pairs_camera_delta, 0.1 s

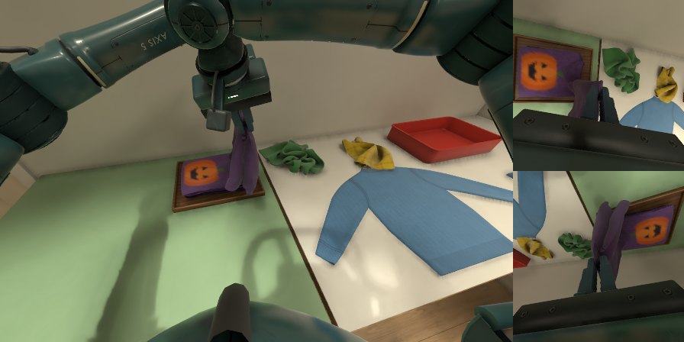R -22 -91 379, 15 36 92, -97 23 7, 7. L -42 -181 484, 15 38 91, 97 -24 -6, 6. Base. Head -6 40. Camera 1244, 0 -76 -65

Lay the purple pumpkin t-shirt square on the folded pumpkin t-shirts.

R: position x=+6 y=-11 z=+12 rotation rx=+1.5 ry=+1.2 rz=-2.2 grip=-3 | L: position x=+4 y=-10 z=+12 rotation rx=+1.5 ry=+1.3 rz=-1.5 grip=-1 | base forward=+0 left=+0 turn_left=+0.0 | head pan=+0.0 tilt=+0.1
